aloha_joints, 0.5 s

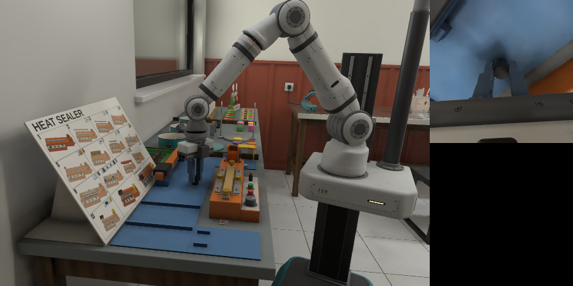R joints 53 32 108 0 40 -125, 369 -407 832, 0 0 -100, -95 32 0, 20. Torso joints 428. Base. Camera 1154 49 1201, -86 -43 -27, -45 89 3
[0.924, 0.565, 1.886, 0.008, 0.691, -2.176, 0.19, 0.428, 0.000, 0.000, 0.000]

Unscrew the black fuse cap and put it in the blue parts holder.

[0.925, 0.575, 1.891, 0.007, 0.673, -2.175, 0.29, 0.428, 0.000, 0.000, 0.000]
